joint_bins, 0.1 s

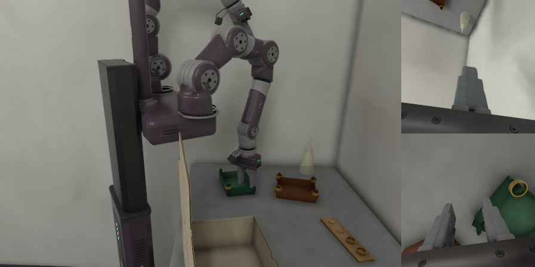R joints -10 50 43 106 -1 -22 -15, 289 -146 97, 4 1 -100, -44 90 -1, 41. L joints -19 -12 11 103 0 47 1, 428 64 633, 49 -16 -85, 32 95 0, 0. Torso joints 941. Base. Camera -314 -974 658, 41 85 -33, 90 -44 -1

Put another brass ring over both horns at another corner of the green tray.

143 127 126 126 128 132 128 110 128 128 128 128 128 128 128 0 128 128 128 128
